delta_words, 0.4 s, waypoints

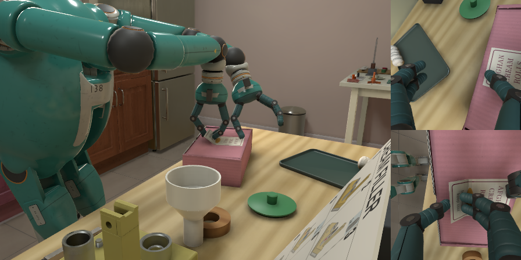R 41 307 962, -3 100 0, 98 3 -19, 15, tips 0 -16 143, 12 14 144, -12 17 145. L 186 290 963, 30 76 -57, -94 34 -3, 99, tips 0 58 145, 12 -58 147, -12 -58 147. Base. Camera 403, 0 30 95, 100 0 0

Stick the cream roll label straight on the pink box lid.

R left 2 up 1 away 1 tipaway 0 open 12t500492501i500505502m500503501 L right 2 down 5 away 1 tipright 1 close 2t500498501i500499500m500500500
